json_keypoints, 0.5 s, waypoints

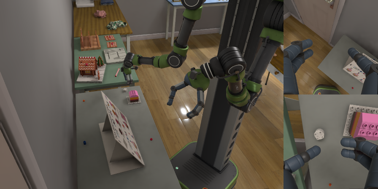R 200 -653 845, 3 3 -100, 35 93 3, 36, tips 0 -27 129, 12 26 130, -12 26 130. L 619 149 1308, 71 0 -71, 6 -100 6, 71, tips 0 44 145, 12 -44 146, -12 -44 146. Base. Camera 1168 528 1843, -56 -59 -59, -73 69 0
{"right": {"points": [196.7, -655.7, 964.4, 190.3, -678.5, 843.6, 210.0, -626.5, 845.5], "thumb": [0.0, -26.9, 128.5], "index": [11.5, 25.6, 130.0], "middle": [-11.5, 26.0, 129.9]}, "left": {"points": [533.7, 148.7, 1392.5, 621.5, 103.4, 1310.6, 615.7, 193.8, 1304.8], "thumb": [0.0, 44.2, 145.0], "index": [11.5, -43.7, 145.6], "middle": [-11.5, -43.6, 146.4]}, "base": [0.0, 0.0, 0.000]}

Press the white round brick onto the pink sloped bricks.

{"right": {"points": [193.7, -686.4, 918.6, 189.1, -710.2, 798.5, 199.1, -662.3, 798.6], "thumb": [0.0, -24.5, 129.0], "index": [11.5, 23.2, 130.7], "middle": [-11.5, 22.8, 130.4]}, "left": {"points": [534.0, 147.9, 1392.5, 621.7, 102.7, 1310.5, 615.9, 193.1, 1304.8], "thumb": [0.0, 44.0, 145.1], "index": [11.5, -43.6, 145.6], "middle": [-11.5, -43.5, 146.5]}, "base": [-0.1, 0.0, 0.000]}
